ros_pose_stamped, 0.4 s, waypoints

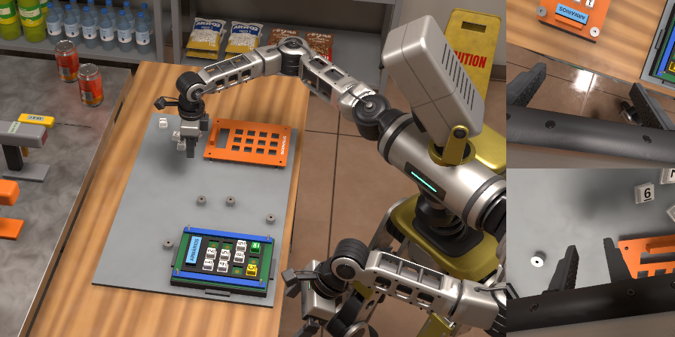R 345 -577 98, 2 -1 -100, -64 -77 -1, 34. L 540 64 234, 33 -27 -90, -64 -77 0, 110. Base. Camera 1146 654 1472, -45 -55 -70, -79 61 3
right_pose: {position: {x: 0.3445, y: -0.5765, z: 0.0982}, orientation: {x: 0.940, y: -0.341, z: 0.012, w: 0.000}}
right_gripper: {position: 0.0341}
left_pose: {position: {x: 0.5396, y: 0.0645, z: 0.2342}, orientation: {x: 0.918, y: -0.330, z: 0.208, w: 0.075}}
left_gripper: {position: 0.1100}
base: {forward: 0.0000, left: 0.0000, turn_left: 0.000}

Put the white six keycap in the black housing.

right_pose: {position: {x: 0.3224, y: -0.6551, z: 0.0846}, orientation: {x: 0.944, y: -0.329, z: 0.002, w: 0.000}}
left_pose: {position: {x: 0.5398, y: 0.0644, z: 0.2340}, orientation: {x: 0.918, y: -0.330, z: 0.208, w: 0.075}}
base: {forward: -0.0003, left: 0.0000, turn_left: 0.000}
